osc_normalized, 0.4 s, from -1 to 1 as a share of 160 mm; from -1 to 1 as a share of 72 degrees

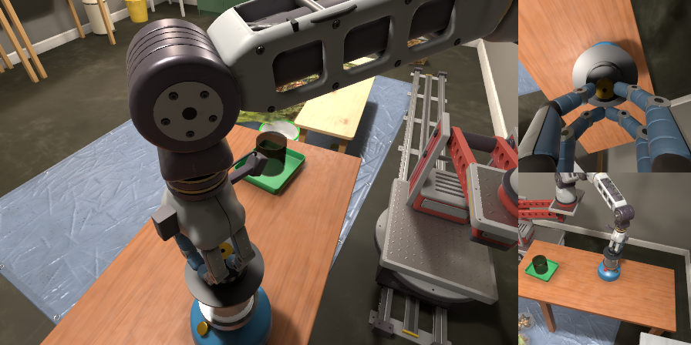R 785 -544 975, -1 -1 -100, 38 93 -1, 21, tips 18 -18 147, 18 19 146, -18 6 142, -18 -6 142. Camera 956 -406 1337, -67 -28 -69, -40 92 1

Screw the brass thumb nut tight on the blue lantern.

[-0.082, -0.061, 0.001, -0.005, -0.006, -0.718, 0.90, 0.000, 0.000, 0.000, 0.000, 0.000, 0.000, 0.000, 0.000, 0.000, 0.000, 0.000, 0.000]
